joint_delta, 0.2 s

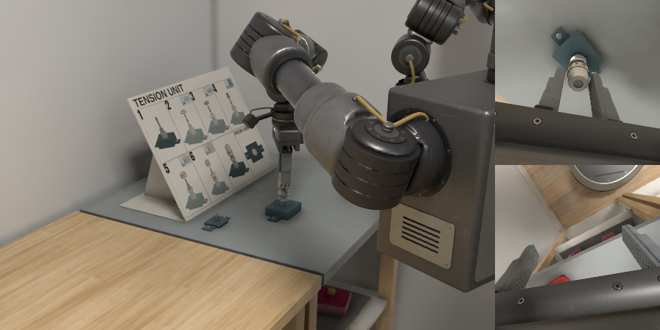R joints 125 16 -93 139 -69 35 -148, 306 -124 191, -10 -10 -99, -10 99 -9, 110. L joints 108 -9 -116 64 -72 28 42, 582 -8 95, 0 0 -100, 85 -53 0, 32. Torso joints 685. Camera -559 951 637, 76 -57 -33, -60 -80 1

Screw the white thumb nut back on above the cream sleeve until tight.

R500500500500500500501500 L500500500501500499500468
